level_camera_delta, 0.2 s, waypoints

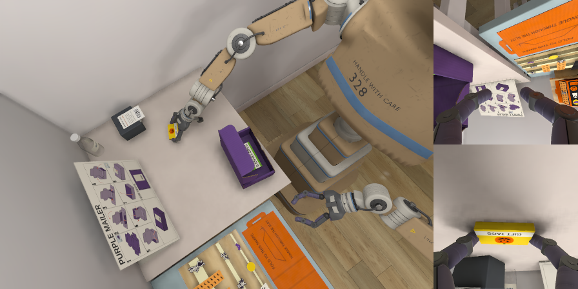R -269 956 411, -58 81 -9, 15 0 -99, 68, tips 0 -45 146, 0 40 146. L 214 850 57, -83 54 -10, 11 -1 -99, 40, tips 0 29 146, 0 -28 147. Base. Camera 971, -7 94 34, 100 7 0

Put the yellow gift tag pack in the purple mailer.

R501501501500500500485t500510499i500486499 L500500500500500500499t500500500i500500500 B500500500
